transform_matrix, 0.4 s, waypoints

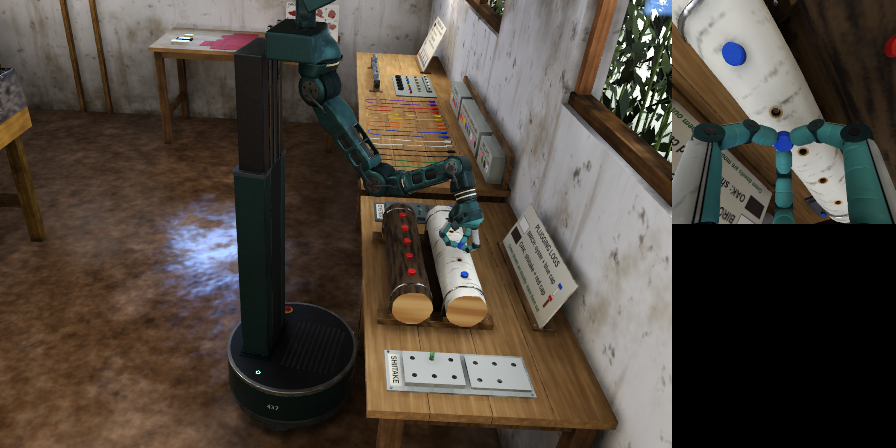R 574 -216 161, 0 0 -100, -65 76 0, 17, tips 0 -17 135, 14 8 136, -14 8 136. Base. Camera 475 -1667 1063, -16 84 -51, 98 22 5
matrix: -0.763 -0.647 0.001 0.574 -0.647 0.763 0.004 -0.216 -0.004 0.002 -1.000 0.161; gripper: 0.017; thumb: 0.000 -0.017 0.135; index: 0.014 0.008 0.136; middle: -0.014 0.008 0.136
base: 0.000 0.000 0.000

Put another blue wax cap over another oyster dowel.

matrix: -0.765 -0.644 0.006 0.577 -0.644 0.765 -0.001 -0.237 -0.004 -0.005 -1.000 0.152; gripper: 0.002; thumb: 0.000 -0.012 0.132; index: 0.005 0.003 0.130; middle: -0.005 0.003 0.130
